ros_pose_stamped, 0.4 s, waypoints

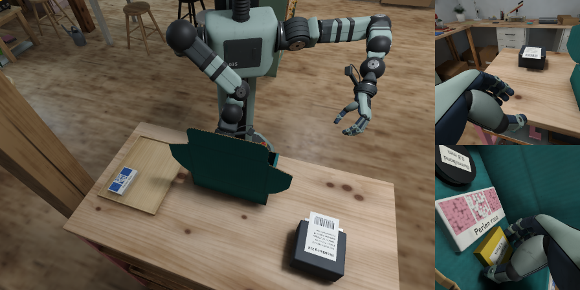R 526 -128 25, -7 -25 -97, 96 -27 0, 57, tips 13 5 105, 18 75 106, 3 74 106, -11 71 102. L 485 278 144, 18 -69 -70, -97 -26 0, 34, tips 12 -16 105, 18 -62 105, 4 -63 105, -10 -63 102. Base. Camera 1031 -116 773, -63 -1 -78, 6 100 -5
right_pose: {position: {x: 0.5262, y: -0.1283, z: 0.0245}, orientation: {x: 0.790, y: 0.600, z: -0.104, w: 0.077}}
right_gripper: {position: 0.0573}
right_thumb: {thumb_x: 0.0127, thumb_y: 0.0046, thumb_z: 0.1048}
right_index: {index_x: 0.0180, index_y: 0.0745, index_z: 0.1055}
right_middle: {middle_x: 0.0033, middle_y: 0.0745, middle_z: 0.1057}
right_ring: {ring_x: -0.0106, ring_y: 0.0710, ring_z: 0.1018}
left_pose: {position: {x: 0.4854, y: 0.2777, z: 0.1437}, orientation: {x: 0.732, y: -0.561, z: 0.306, w: 0.236}}
left_gripper: {position: 0.0341}
left_thumb: {thumb_x: 0.0123, thumb_y: -0.0159, thumb_z: 0.1045}
left_index: {index_x: 0.0176, index_y: -0.0625, index_z: 0.1054}
left_middle: {middle_x: 0.0035, middle_y: -0.0628, middle_z: 0.1053}
left_ring: {ring_x: -0.0104, ring_y: -0.0629, ring_z: 0.1022}
base: {forward: 0.0000, left: 0.0000, turn_left: 0.000}

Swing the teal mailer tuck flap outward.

right_pose: {position: {x: 0.5096, y: -0.0930, z: 0.1707}, orientation: {x: 0.831, y: 0.548, z: 0.094, w: 0.019}}
right_gripper: {position: 0.0709}
right_thumb: {thumb_x: 0.0127, thumb_y: -0.0033, thumb_z: 0.1047}
right_index: {index_x: 0.0181, index_y: 0.0805, index_z: 0.1055}
right_middle: {middle_x: 0.0033, middle_y: 0.0805, middle_z: 0.1057}
right_ring: {ring_x: -0.0106, ring_y: 0.0812, ring_z: 0.1019}
left_pose: {position: {x: 0.4849, y: 0.2777, z: 0.1441}, orientation: {x: 0.732, y: -0.561, z: 0.306, w: 0.236}}
left_gripper: {position: 0.0340}
left_thumb: {thumb_x: 0.0125, thumb_y: -0.0158, thumb_z: 0.1045}
left_index: {index_x: 0.0176, index_y: -0.0629, index_z: 0.1057}
left_middle: {middle_x: 0.0035, middle_y: -0.0627, middle_z: 0.1053}
left_ring: {ring_x: -0.0104, ring_y: -0.0627, ring_z: 0.1022}
base: {forward: 0.0000, left: 0.0002, turn_left: 0.000}
